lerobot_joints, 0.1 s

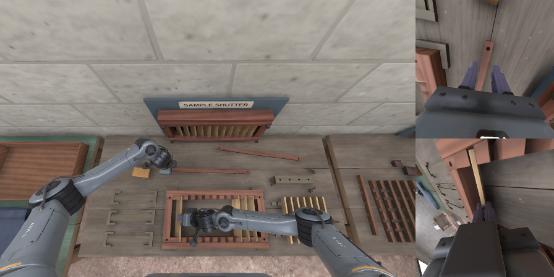R joints 20 19 -96 88 -11 -26 111, 154 131 41, 0 64 -76, 0 -76 -64, 7. L joints 37 34 -73 81 -64 -38 30, 393 196 56, 0 0 -100, 100 -1 0, 34. Torso joints 636. Base. Head 0 69. Camera 216 0 943, 36 0 -93, 0 -100 0
{"right_j1.pos": 19.7, "right_j2.pos": 18.6, "right_j3.pos": -95.6, "right_j4.pos": 87.5, "right_j5.pos": -11.5, "right_j6.pos": -26.0, "right_j7.pos": 110.6, "right_grip.pos": 7, "left_j1.pos": 36.8, "left_j2.pos": 34.0, "left_j3.pos": -72.7, "left_j4.pos": 80.7, "left_j5.pos": -63.5, "left_j6.pos": -38.1, "left_j7.pos": 29.9, "left_grip.pos": 36, "t1.pos": 635.9, "forward.pos": 0.0, "left.pos": 0.0, "turn_left.pos": 0.0, "pan.pos": -0.1, "tilt.pos": 68.8}

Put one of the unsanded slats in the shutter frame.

{"right_j1.pos": 19.7, "right_j2.pos": 18.6, "right_j3.pos": -95.6, "right_j4.pos": 87.6, "right_j5.pos": -11.4, "right_j6.pos": -26.0, "right_j7.pos": 110.6, "right_grip.pos": 23, "left_j1.pos": 36.8, "left_j2.pos": 34.0, "left_j3.pos": -72.7, "left_j4.pos": 80.7, "left_j5.pos": -63.5, "left_j6.pos": -38.1, "left_j7.pos": 29.9, "left_grip.pos": 36, "t1.pos": 635.9, "forward.pos": 0.1, "left.pos": 0.0, "turn_left.pos": 0.0, "pan.pos": -0.1, "tilt.pos": 68.8}
